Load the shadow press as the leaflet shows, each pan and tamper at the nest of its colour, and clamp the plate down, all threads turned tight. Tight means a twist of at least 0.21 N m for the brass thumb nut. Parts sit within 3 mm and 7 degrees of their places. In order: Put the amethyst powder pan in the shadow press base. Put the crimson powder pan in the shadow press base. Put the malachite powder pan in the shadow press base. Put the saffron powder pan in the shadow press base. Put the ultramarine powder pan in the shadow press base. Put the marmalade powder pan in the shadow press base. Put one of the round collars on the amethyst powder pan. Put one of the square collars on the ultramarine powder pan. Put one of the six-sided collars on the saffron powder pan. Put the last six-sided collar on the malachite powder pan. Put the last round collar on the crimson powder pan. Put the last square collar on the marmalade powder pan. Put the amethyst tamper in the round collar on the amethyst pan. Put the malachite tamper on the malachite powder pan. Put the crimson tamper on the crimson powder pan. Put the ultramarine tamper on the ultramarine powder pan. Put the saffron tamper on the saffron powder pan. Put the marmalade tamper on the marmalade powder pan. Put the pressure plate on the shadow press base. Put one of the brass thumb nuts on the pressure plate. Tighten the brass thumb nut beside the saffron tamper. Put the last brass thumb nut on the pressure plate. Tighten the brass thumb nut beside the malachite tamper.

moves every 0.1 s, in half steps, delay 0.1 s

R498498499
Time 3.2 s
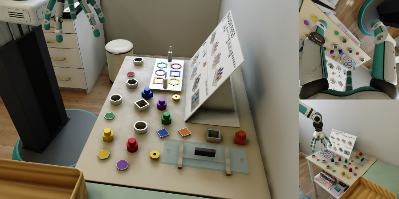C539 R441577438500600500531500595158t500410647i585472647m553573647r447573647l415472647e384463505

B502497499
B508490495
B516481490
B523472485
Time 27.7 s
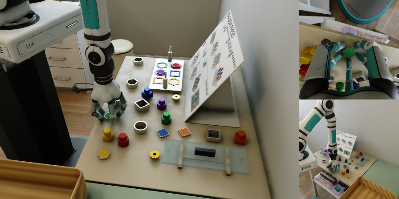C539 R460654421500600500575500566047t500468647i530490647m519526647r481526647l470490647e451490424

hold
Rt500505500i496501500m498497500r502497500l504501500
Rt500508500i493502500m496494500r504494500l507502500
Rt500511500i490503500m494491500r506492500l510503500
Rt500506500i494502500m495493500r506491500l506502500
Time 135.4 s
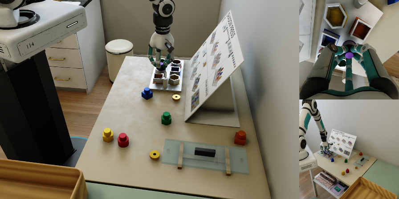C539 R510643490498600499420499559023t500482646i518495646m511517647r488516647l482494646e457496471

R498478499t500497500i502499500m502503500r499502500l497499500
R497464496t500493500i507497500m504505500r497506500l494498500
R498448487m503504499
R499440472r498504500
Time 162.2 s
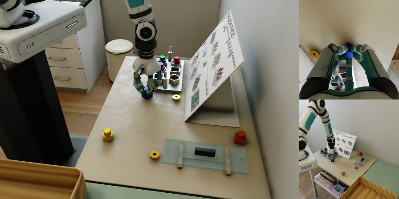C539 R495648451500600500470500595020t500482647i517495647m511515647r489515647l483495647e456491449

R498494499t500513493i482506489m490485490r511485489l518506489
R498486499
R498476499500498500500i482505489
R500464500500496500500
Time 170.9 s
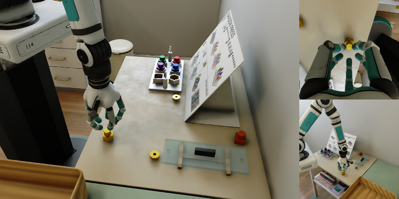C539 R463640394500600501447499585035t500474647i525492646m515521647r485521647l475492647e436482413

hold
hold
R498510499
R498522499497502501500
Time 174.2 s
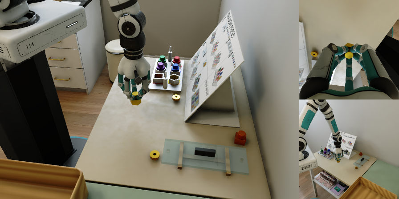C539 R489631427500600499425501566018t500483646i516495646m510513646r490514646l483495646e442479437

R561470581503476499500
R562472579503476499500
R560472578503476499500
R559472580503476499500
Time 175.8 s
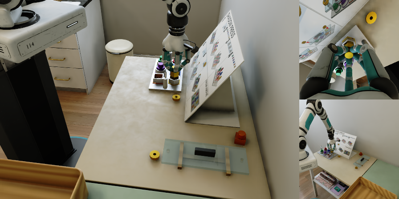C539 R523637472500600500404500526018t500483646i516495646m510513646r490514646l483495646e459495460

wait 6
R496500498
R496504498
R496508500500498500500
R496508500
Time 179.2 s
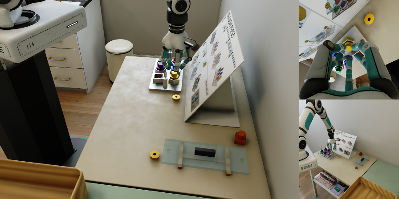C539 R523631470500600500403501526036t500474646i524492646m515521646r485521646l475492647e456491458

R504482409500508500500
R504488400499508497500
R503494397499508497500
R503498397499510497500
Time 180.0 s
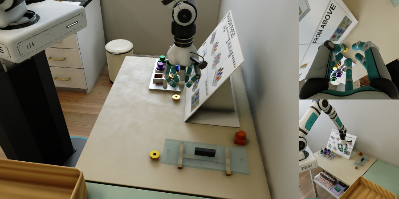C539 R526628429503600500408503540036t500474647i524492647m515521647r484521647l475492647e455490439

R508498397499518497500
R513500400499514497500
R523502408498512499500
R535504419499510497500
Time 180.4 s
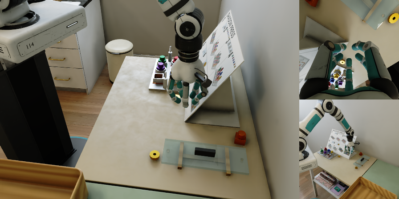C539 R529628404505600499415505552036t500474647i524492647m515521647r484521647l475492647e456495426

R550508432499508497500
R565510447497506496500
R579514468497504496500
R588516484499504497500
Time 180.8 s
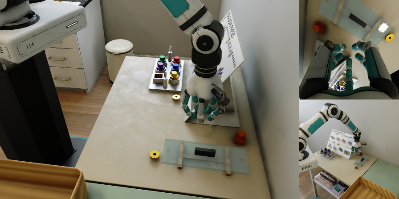C539 R542630390506600498418506557036t500474647i524492647m515521647r484521647l475492647e463508420

R591516495
R589518500499502497500
R579520502
R567520502
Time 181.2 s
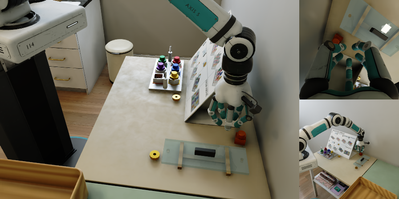C539 R562635389507600498419507558036t500474647i524492647m515521647r484521647l475492647e472530420

R544522503500502496500
R516526500
R501518498499500497500
hold
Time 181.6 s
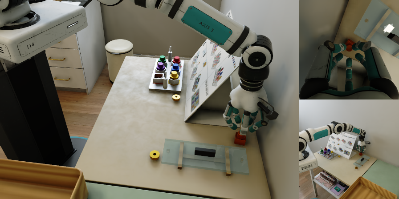C539 R570641389508600498420508559036t500474647i524492647m515521647r484521647l475492647e474542420

hold
R497498501
R498510499
R498520499
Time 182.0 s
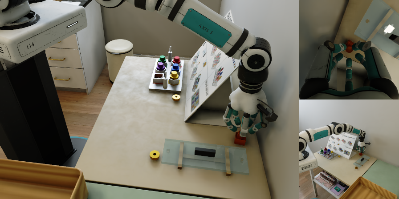C539 R571641389508600497420508559036t500474647i524492647m515521647r484521647l475492647e474543420

R498522499
R497518501
R497516501
R497512501
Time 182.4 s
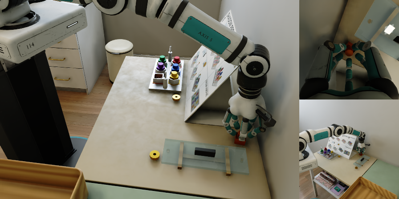C539 R571646389508600498420508559036t500474647i524492647m515521647r484521647l475492647e475547420

R497506501498500499500
R498498499
hold
hold
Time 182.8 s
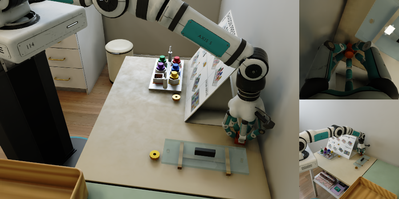C539 R571648389508600497420509559036t500474647i524492647m515521647r484521647l475492647e475549421

Rt500502500i498500500m499498500r501499500l502501500
Rt500505500i495502500m497495500r503496500l505502500
Rt500509500i492503500m495493500r505493500l508503500
Rt500505500i495502500m496496500r506492500l505502500
Rt500505500i495502500m496495500r504495500l506502500
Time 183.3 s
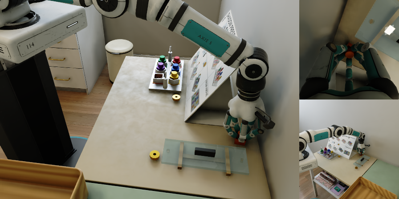C539 R571648389508600497420509559024t500481647i519494647m512516647r487517648l481494647e475549421

Rt500501499i498501499m498498499r502498498l502500499
Rt500506497i491503496m495492496r506493495l508502496
Rt500511494i485505491m491487491r510487490l513504492
Rt500514492i481507488m488484488r513484488l516505490
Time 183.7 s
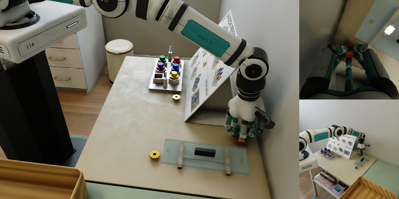C539 R571648389508600497420509559023t500482647i518494647m512516648r487516647l484495646e475549420

R497490501t500513493l515504491
R497478501t500511494m488483487r514485488
R496464500i481507488m487482487r515486489l514501493
R487456500r516487489
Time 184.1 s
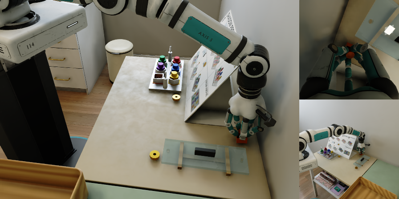C539 R571644390508600497420509559020t500484645i518494647m512516648r486513647l485497645e475544421

R474446497
R459442496502500501500r516489489l513500493
R439442495
R420448496501502503500
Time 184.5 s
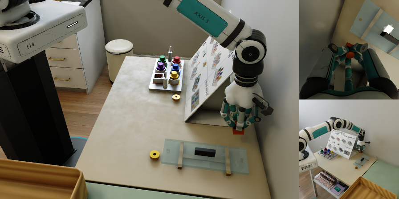C539 R562633389508600497420508559020t500484645i518493647m512516648r487513647l485497645e470524420

R407456495501508503500i481509488m487483487r517490489
R401464494502514501500
R397470497504522502500m486483487r518490489l513499494
R399474502504530502500
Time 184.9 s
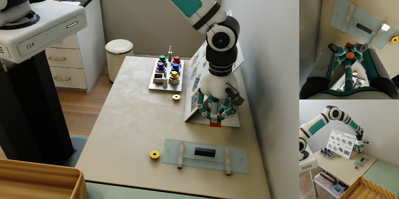C539 R541625388508600498426507567020t500484645i518493647m512516648r487514647l486497645e460502420

R407476513503534504500
R414478529503536504500t500509495r518490489l512498494
R423484545504536502500
R436486559504534502500
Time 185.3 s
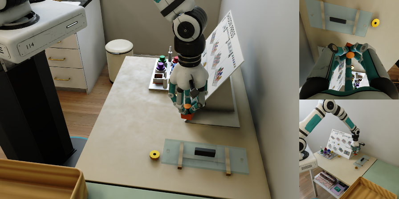C539 R522620394506600498447505585020t500484645i518493647m513516648r487514647l486496645e449488424

R450488571503534504500i481510487m485483486r519491489l511498494
R464492580503534504500t500509496l510501495
R475496589504534502500
R482496593502536501500t500508496i481511487l508502496
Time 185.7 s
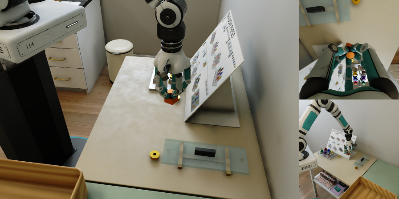C539 R514619412504600498471503596020t500485645i519493647m513516648r488515647l487494645e444481432

R485496594502536501500
R487498595504536502500
R486498597504536502500t500510494i481507488m487484488r512485489l513506491
R487498600504536502500
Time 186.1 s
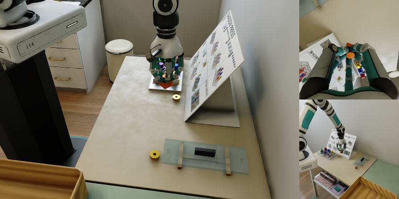C539 R512619431503600498496502600020t500485645i519493647m513516648r488515647l487494645e443479440

R486498602502534501500
R486500602502534501500
R486506602504532502500
R487516600504530502500
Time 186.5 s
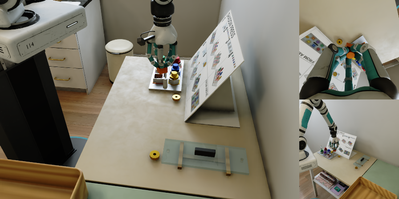C539 R509619454502600498522501598020t500485645i518493647m513516648r487514647l487495644e443478450

R489530587502526501500m487483488r514486489l512505492
R491542572502522501500
R492552548502518501500
R496554525503514499500
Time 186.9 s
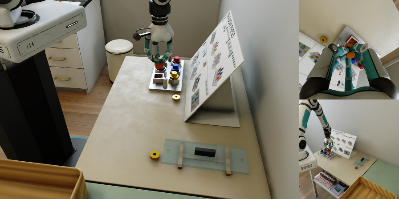C539 R507629473500600499542501591020t500485645i518493647m513516648r487514647l487495644e448484461

R495542509503508499500
R497528501
R498512499
R498502499
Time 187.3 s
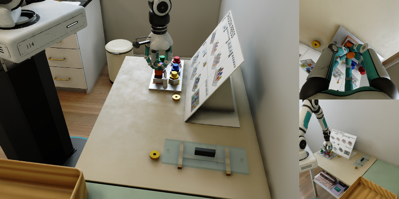C539 R507637474500600500545500589020t500485645i518493647m513516648r487514647l487495644e453488462

Rr515487489l512504493
hold
hold
R498488499500508500500
R496480498500516500500
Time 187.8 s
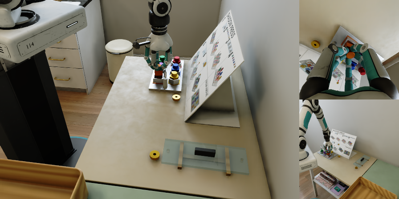C539 R507636474500600500546500589020t500485645i518493647m513516648r487514647l487495644e452488462

R497482496498524499500
R497494494500528500500
R497506494500526500500
R497514496500520500500t500509495r516487488
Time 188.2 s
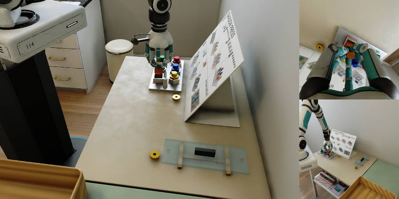C539 R507634474500600500561500579020t500485645i518493647m513516648r487514647l487495644e452487461

R498510499500510500500
R498502499
hold
hold
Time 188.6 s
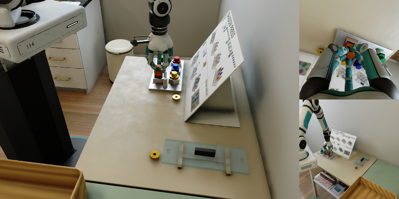C539 R507636473500600499566501575020t500485645i518493647m513516648r488514647l487495644e453488462

R498500499501500498500
R500504500505500498500
R500506500505498498500m487483487r517488488l512503493
R498506499
R497508501
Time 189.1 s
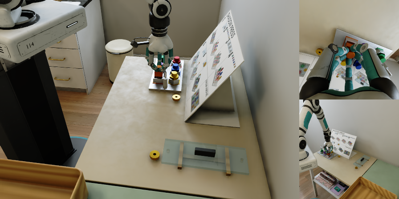C539 R508638474501600502566498575020t500485645i519493647m513516648r488514647l487495644e453489461

R497508501
R497506501
R498506499
R498506499
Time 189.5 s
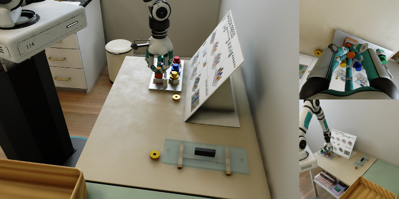C539 R507640474501600502566498575020t500485645i519493647m513516647r488515647l487495644e454490461

R498506499i481508488m486483487l512502493
R496506500
R496506500
R496508498
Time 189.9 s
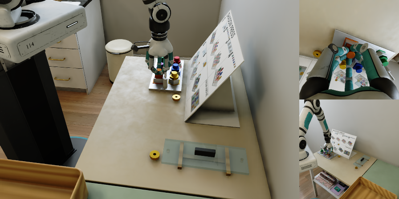C539 R507642474501600502566498575020t500485645i519493647m513516647r488515647l487495644e456492462

R499508497
R497508496t500508496i481509488l511501494
R497506496
hold
